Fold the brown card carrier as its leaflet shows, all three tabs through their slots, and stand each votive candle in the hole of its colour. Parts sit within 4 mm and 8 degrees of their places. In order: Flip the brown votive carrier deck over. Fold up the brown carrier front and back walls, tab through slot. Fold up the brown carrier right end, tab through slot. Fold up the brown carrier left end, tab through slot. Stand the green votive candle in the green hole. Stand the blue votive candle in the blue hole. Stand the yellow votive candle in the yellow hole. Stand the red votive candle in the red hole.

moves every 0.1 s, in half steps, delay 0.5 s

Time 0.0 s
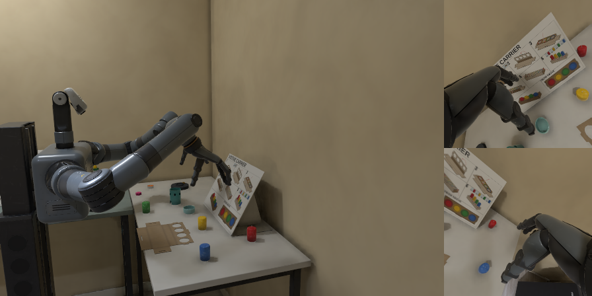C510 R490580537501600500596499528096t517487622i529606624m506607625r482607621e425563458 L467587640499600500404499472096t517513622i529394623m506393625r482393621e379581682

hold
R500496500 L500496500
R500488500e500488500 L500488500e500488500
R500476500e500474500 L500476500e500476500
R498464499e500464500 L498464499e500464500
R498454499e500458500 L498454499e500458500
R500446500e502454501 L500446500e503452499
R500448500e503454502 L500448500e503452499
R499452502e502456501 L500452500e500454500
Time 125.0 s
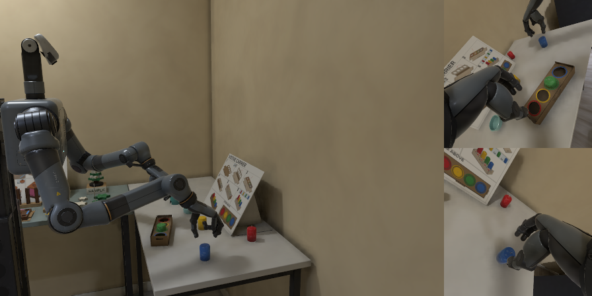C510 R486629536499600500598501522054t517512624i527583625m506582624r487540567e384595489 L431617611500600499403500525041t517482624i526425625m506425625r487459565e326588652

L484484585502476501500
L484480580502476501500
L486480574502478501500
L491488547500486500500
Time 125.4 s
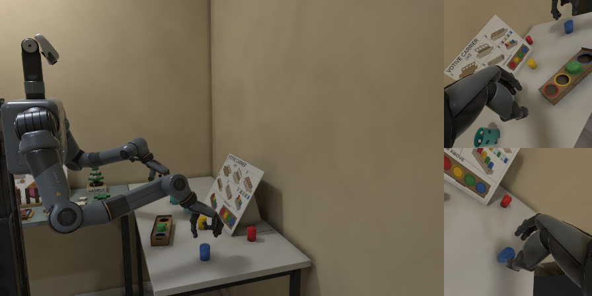C510 R486629536499600500598501522055t517511624i527583625m506583624r487540567e384595489 L427615631500600499400500505041t517482624i526425625m506425625r487460566e317586656

hold
hold
hold
hold
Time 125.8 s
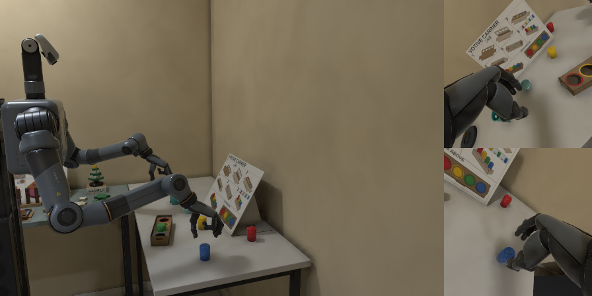C510 R486629536499600500598501522055t517511624i527583625m506583624r487540567e384595489 L424611649499600500401499487041t517482624i526425625m506425625r487460566e313583658

R498520496
R496542495
R496550495
R498542496
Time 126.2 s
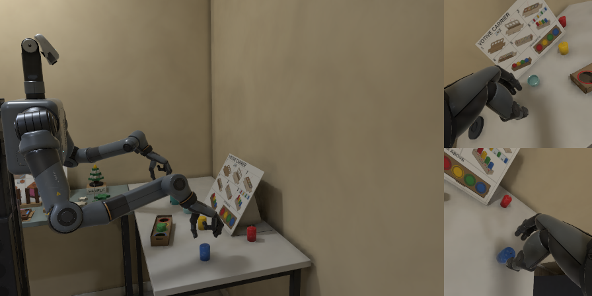C510 R486629536499600500598501522055t517511624i527583625m506583624r487540567e384595489 L423610653499600499401499483041t517482624i526425625m506425625r487460566e312583658

R499538497
R498532499
R498520499
hold
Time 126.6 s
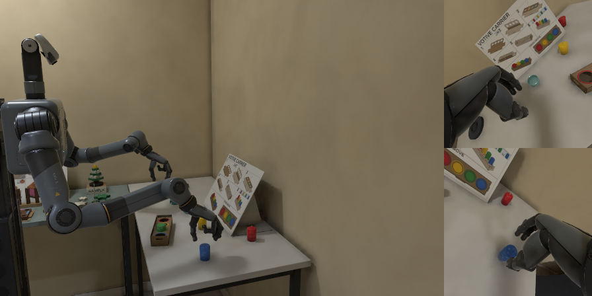C510 R485634535499600500598501522055t517511624i527583625m506583624r487540567e382596490 L423610653499600500401499483041t517482624i526425625m506425625r487460566e312583658

hold
hold
hold
Rt500503500i500497500m500497500
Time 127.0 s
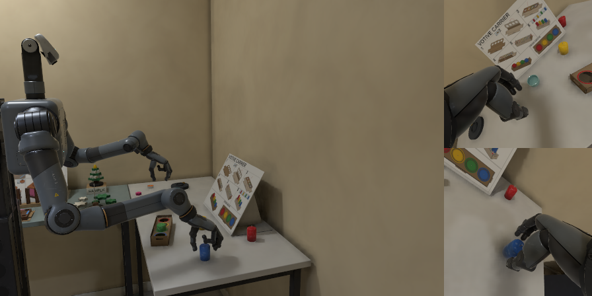C510 R485642535499600500598501522055t517511624i527583625m506583624r487540567e381596490 L423610652499600500401499483041t517482624i526425625m506425625r487460566e312583658

Rt500505500i500495500m500495500
Rt500505500
Rt500504500i500495500m500495500
Rt500504500i500495500m500495500
Rt500504500i500495500m500495500
Rt500504500i500495500m500495500
Rt500504500i500495500m500495500
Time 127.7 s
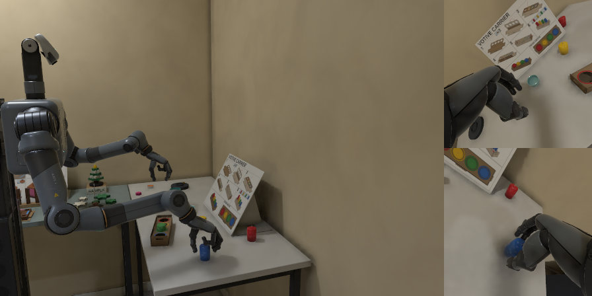C510 R485642535499600500598501522049t517514624i527579625m506580624r487540567e381596490 L423610652499600500401499483041t517482624i526425625m506425625r487460566e312583658

Rt500505500i500495500m500495500
Rt500505500i500495500m500495500
Rt500503500i500499500m500499500
Rt500509498i500497499m500497499r500500498
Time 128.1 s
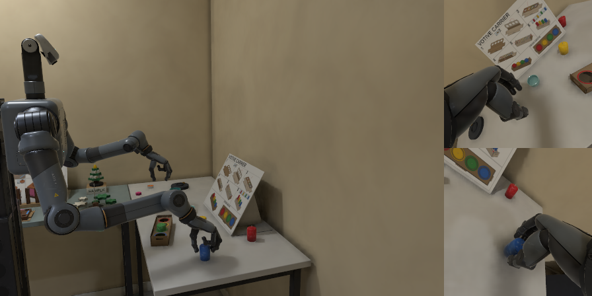C510 R485642535499600500598501522038t517519624i526574625m506574624r487540567e381596490 L423610652499600500401499483041t517482624i526425625m506425625r487460566e312583658

Rt501515496i500494498m500494497r500500497
Rt501517496i499492498m500493497r500500497
Rt501517496i499491498m500491497r500500497
Rr500500497
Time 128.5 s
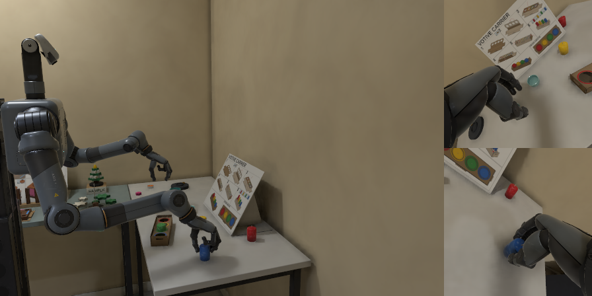C510 R485642535499600500598501522032t517521624i526569625m506570625r487540567e381596490 L423610652499600500401499483041t517482624i526425625m506425625r487460566e312583658

Rr500500497
Rt502516496r500500497
hold
R500494500r500501497
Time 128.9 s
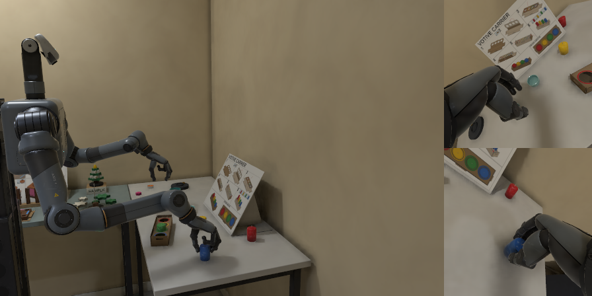C510 R485642535499600500598501522030t517523623i526569625m506570624r487540563e381596490 L423610652499600500401499483041t517482624i526425625m506425625r487460566e312583658

R499468502
R495438504
R479422515500494500500r500501499
R461422527500488500500
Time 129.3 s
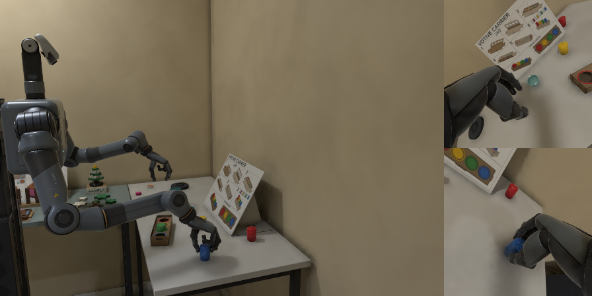C510 R485642535499600500598501522030t516523623i526569624m506570624r487540560e381596490 L423610652499600500401499483041t517482624i526425625m506425625r487460566e312583658

R442428542500482500500
R430436550500478500500
R420454558499476502500
R415470562499474502500
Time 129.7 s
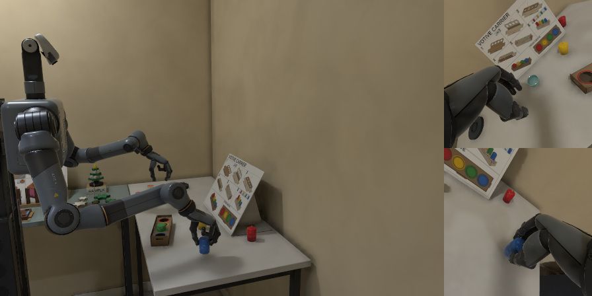C510 R483632536500600500597500524030t517523623i526569624m506570624r487541557e381596489 L423610652499600500401499483041t517482624i526425625m506425625r487460566e312583658

R412490563501472503500
R413504561502474501500
R417520559502476501500
R425530554502476501500
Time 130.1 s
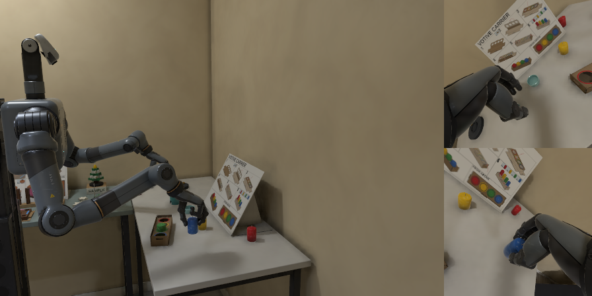C510 R469618546500600500593500538030t517523623i526569624m506570624r487542557e377596487 L423610652499600500401499483041t517482624i526425625m506425625r487460566e312583658

R430538550499478502500
R436540544499480502500
R461526527502488501500
Rt503516497r500501499
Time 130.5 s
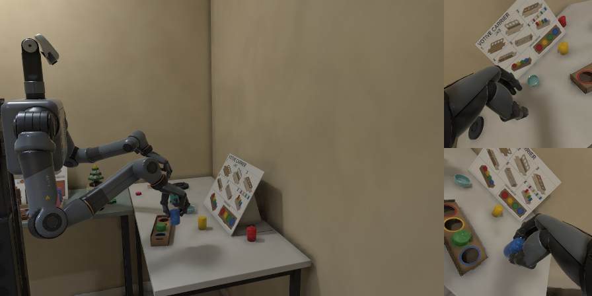C510 R451619559500600500584500555030t517523623i526569624m506570624r487542557e370598487 L423610652499600500401499483041t517482624i526425625m506425625r487460566e312583658

hold
R501500498
hold
hold
